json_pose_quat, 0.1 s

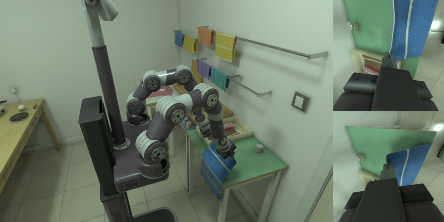R 517 -80 126, 50 12 -86, -84 -19 -51, 2. L 513 94 122, 49 -10 -87, -85 17 -50, 2. Base. Camera -22 -773 927, 22 84 -50, 96 -29 -6
{"right": {"position": [0.517, -0.080, 0.126], "rotation": [0.209, -0.755, 0.600, -0.163], "gripper": 0.002}, "left": {"position": [0.513, 0.094, 0.122], "rotation": [0.164, -0.612, 0.748, -0.198], "gripper": 0.002}, "base": [0.000, 0.000, 0.000]}

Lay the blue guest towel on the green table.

{"right": {"position": [0.545, -0.080, 0.108], "rotation": [0.192, -0.754, 0.609, -0.155], "gripper": 0.003}, "left": {"position": [0.540, 0.093, 0.104], "rotation": [0.152, -0.618, 0.749, -0.185], "gripper": 0.003}}
